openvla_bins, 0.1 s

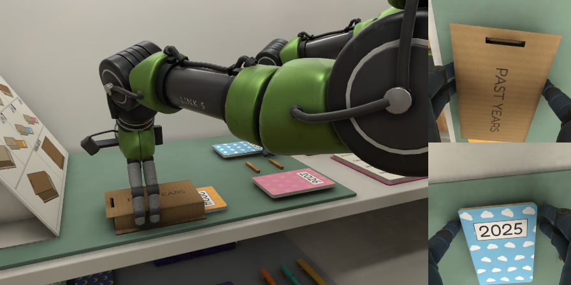R 119 3 918, 2 96 29, 34 27 -90, 100, tips 0 -59 146, 12 58 146, -12 58 146. L -125 103 594, 2 96 29, -33 -27 90, 93, tips 0 55 145, 12 -55 146, -12 -55 147. Base. Camera 300, -2 -96 -29

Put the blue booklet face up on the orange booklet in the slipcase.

128 128 128 128 128 128 156 128 131 128 128 125 128 128 125 128 128 128 128 128 128 128 158 128 128 128 128 128 128 128 128 128 128 128 128
